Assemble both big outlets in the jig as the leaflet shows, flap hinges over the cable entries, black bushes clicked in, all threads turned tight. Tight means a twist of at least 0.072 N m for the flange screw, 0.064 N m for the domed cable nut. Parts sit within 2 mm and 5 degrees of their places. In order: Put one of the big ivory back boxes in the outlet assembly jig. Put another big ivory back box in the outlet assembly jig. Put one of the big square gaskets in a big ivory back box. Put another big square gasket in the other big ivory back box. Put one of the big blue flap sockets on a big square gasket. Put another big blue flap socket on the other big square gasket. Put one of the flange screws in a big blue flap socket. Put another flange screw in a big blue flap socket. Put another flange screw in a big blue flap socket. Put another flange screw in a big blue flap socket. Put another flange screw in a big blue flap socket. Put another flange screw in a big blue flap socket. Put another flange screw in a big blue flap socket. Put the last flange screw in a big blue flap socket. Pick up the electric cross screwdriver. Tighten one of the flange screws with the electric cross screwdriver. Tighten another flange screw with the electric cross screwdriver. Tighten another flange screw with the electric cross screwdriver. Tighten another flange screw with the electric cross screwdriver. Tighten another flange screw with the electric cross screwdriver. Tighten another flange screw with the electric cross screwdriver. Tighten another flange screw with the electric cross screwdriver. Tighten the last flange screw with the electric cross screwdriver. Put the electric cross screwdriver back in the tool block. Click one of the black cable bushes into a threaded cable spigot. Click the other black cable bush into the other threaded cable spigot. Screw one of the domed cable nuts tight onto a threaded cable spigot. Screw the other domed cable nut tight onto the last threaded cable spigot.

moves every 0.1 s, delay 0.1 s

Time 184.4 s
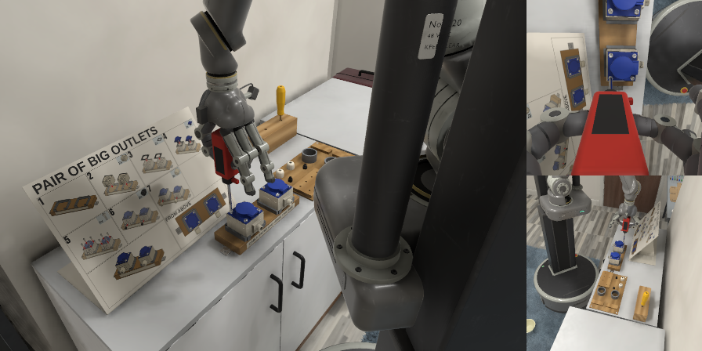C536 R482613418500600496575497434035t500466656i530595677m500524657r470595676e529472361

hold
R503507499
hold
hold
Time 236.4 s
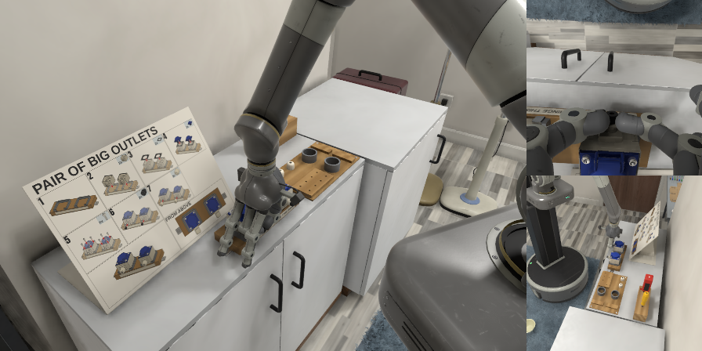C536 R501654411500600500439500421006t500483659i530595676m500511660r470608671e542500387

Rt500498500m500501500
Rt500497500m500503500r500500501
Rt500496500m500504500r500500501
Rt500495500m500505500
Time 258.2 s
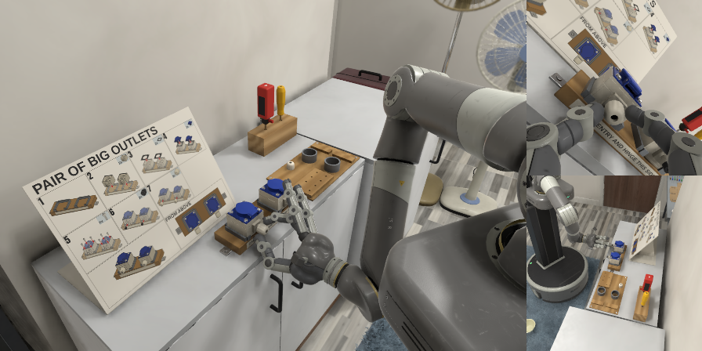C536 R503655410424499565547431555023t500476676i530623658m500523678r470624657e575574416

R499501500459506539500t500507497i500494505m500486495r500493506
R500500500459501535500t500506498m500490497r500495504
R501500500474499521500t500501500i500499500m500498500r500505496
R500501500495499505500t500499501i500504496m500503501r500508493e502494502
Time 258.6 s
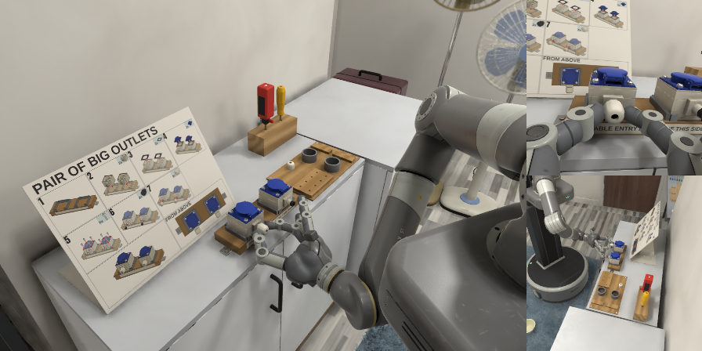C536 R503655410430500571571502570020t500477675i530618663m500520677r470615665e592584414

R500502500518500485500t500498500i500504496m500503500r500508493
R500502500536501470500i500501500r500506495e473494503
R500501500542496462500t500499500
R501500501538491462500i500503498m500496500
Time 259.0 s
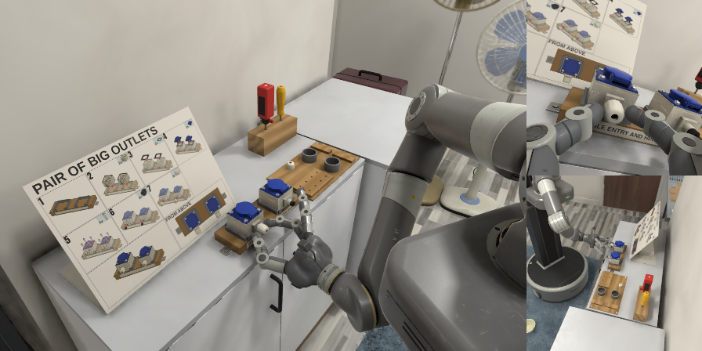C536 R503655410428497570564459564025t500475675i530622659m500523678r470622659e587583414

R501500502522494476500
R500501501504499495500e491489501
R499502499484505517500t500501500m500499500
R498502499468509534500t500504499i500499501m500495498r500498501
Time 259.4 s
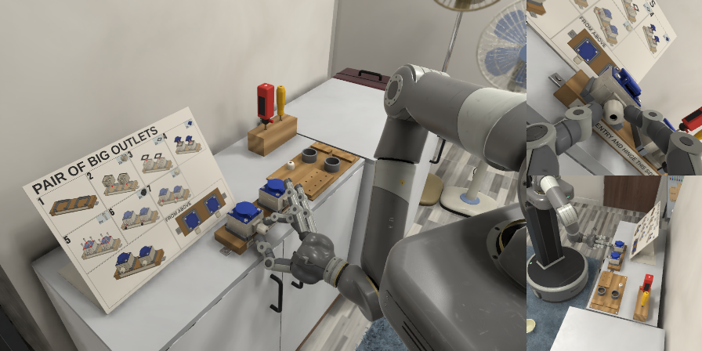C536 R503655410424499564547431555023t500475676i530624657m500521678r470625657e575573416

R500502500459507538500t500508498i500495504m500489496r500494505e542523495
R500501500459501535500t500509497i500493506m500487495r500493506
R500500500474499522500t500506498i500496503m500492497r500497503
R501501500495499505500t500500499i500502498m500499499r500502498
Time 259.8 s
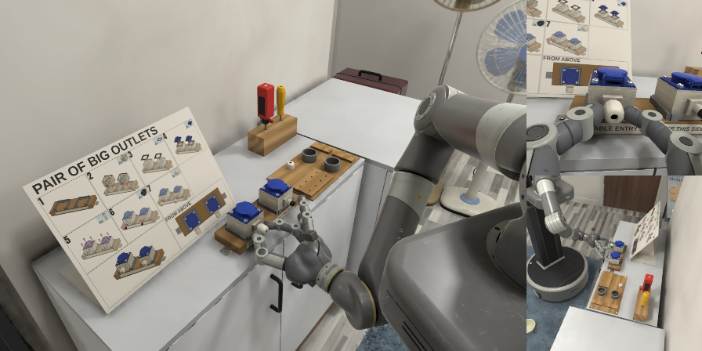C536 R503655410430501571571502570019t500477675i530619662m500519677r470619662e592584414

R500501500519500485500t500497501i500506495m500504501r500505495e486496502
R500501500536501470500m500505501r500505495
R500501500541496462500t500498501e460476506
R501501501537491462500t500504500m500497500
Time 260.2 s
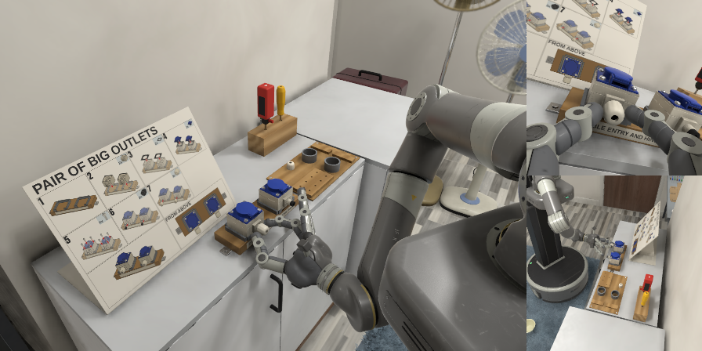C536 R503655410429497570565459564026t500474676i530625657m500523678r470623657e588583414

R500500501523493476500t500505500m500495500r500501500
R500500501505499495500t500506500m500495500
R500502500484506517500t500501499m500498499
R499503499468509534500t500505498i500499501m500493497r500497502e543534495
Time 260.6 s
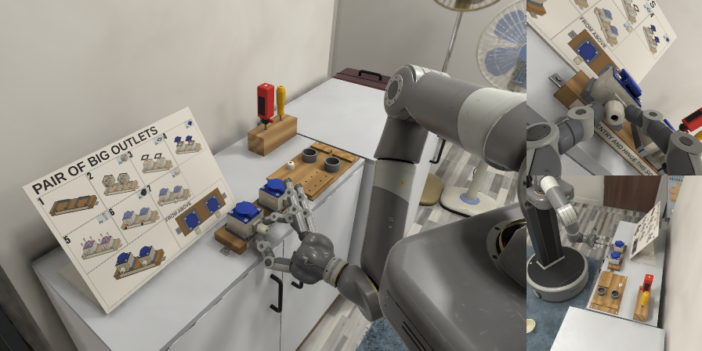C536 R503655410424499565547431555022t500477677i530625657m500522679r470626656e575573416

R500501500459506539500t500508497i500495505m500487495r500494505
R500500500459501535500t500510496i500491508m500485494r500491508e531503498
R500500500475499521500t500509497i500491507m500486495r500492506
R500501500492499507500t500510497i500492506m500486495r500494505
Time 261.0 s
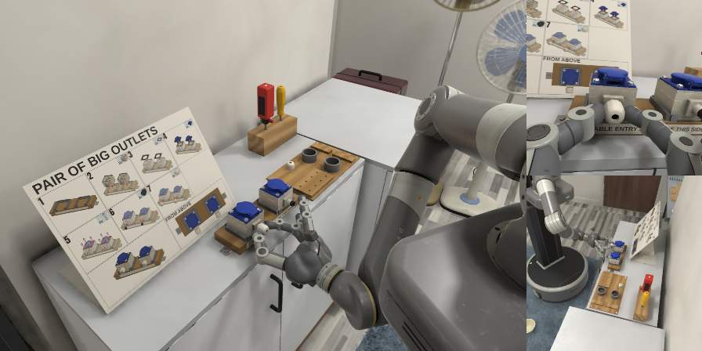C536 R503655410430500571571501570019t500478676i530618662m500520678r470616665e592584414

Ri500492506r500495504
Ri500492505r500493504
Rt500507498i500495503m500489497r500496503
R501501500t500502499i500502499m500496499r500502498
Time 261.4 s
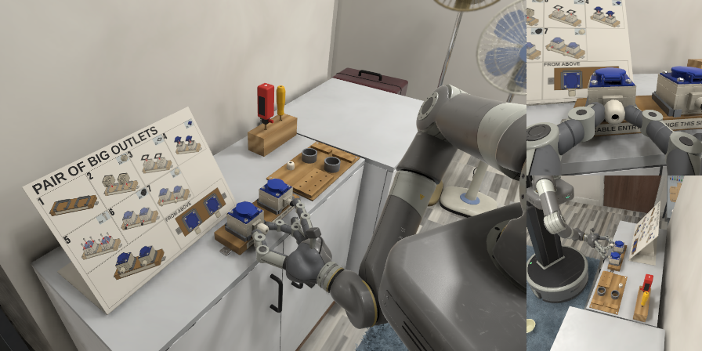C536 R503655410429500570570505571019t500478676i530608670m500520678r470606671e593584414

R501501500503501497500t500499500i500506496m500501500r500505496
R501501500519501484500t500498500m500502500r500505496
R501501500535501470500t500498500i500502498m500503500r500506496e475494503
R500501501541496463500i500502498r500509494
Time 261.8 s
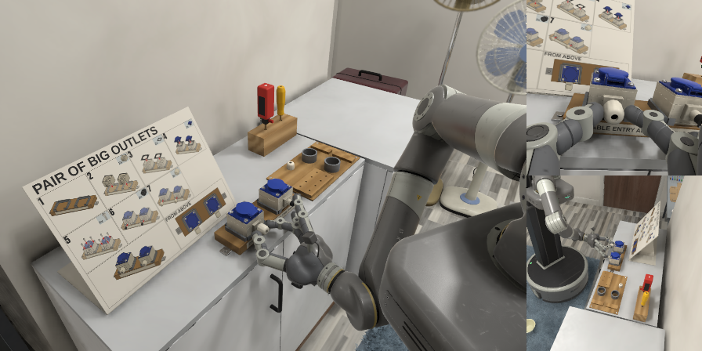C536 R503655410430498571570478569024t500475676i530610669m500522678r470605672e591584414

R500501501537491463500t500501500i500516487m500495500r500520485
R500500501522494476500i500516487m500495500e468468504
R500501501504499495500m500495500
R499502499484505517500t500503499m500497499
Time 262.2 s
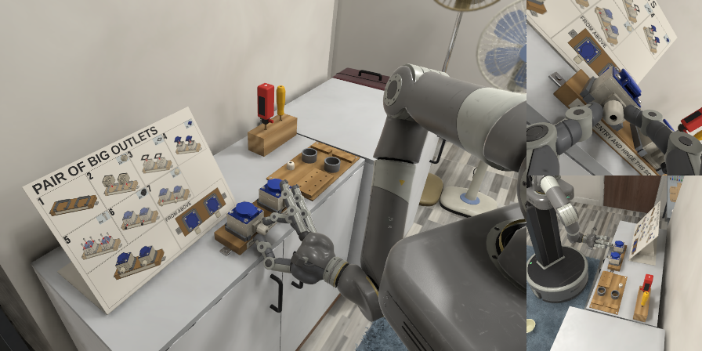C536 R503655410423500564543426552023t500475676i530619662m500520679r470621661e575573416

R499503499468509534500t500506498i500503497m500492497r500501499e544534495
R500502500459507539500t500509497i500498501m500486495r500496503
R500501500459501535500t500507498i500497502m500489496r500495504e533504498
R501500500475498521500t500502500i500502499m500497499r500501499
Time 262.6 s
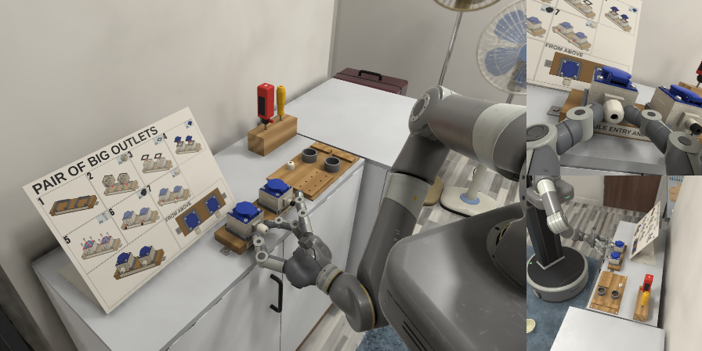C536 R503655410430499572571486569020t500476676i530616664m500519678r470618663e589584414

R500501500495499505500t500498500i500506495m500502500r500506495
R500501500518501485500t500497500m500504500
R500501500536501470500t500496500m500504500e475494503
R500501500541495462500
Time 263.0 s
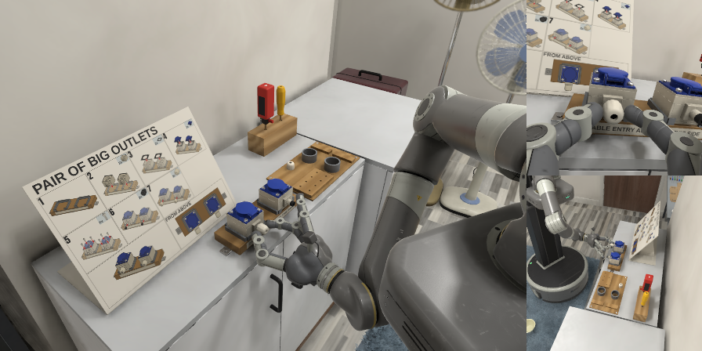C536 R503655410430498571570479568025t500474676i530616664m500522678r470619662e591584414

R500501501537491462500t500504500i500508493m500495500r500505495e453458508
R501500501522494476500
R500500501505499495500t500505500m500494500
R499502499484505517500t500501500m500498499
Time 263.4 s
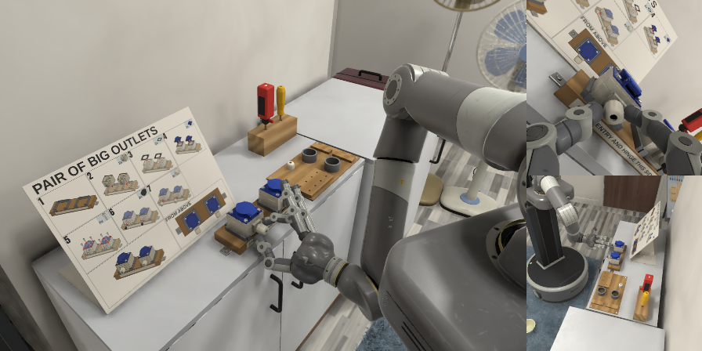C536 R503655410423500564543426552022t500475676i530620661m500520679r470620661e575573416

R499503499468509534500t500504498i500503497m500493497r500504497e542534495
R500502500459507539500t500507498i500499501m500487495r500499500
R500501500459501535500i500498502m500488496r500498502e533504498
R500500500475499521500t500501500i500501500m500497499r500499501
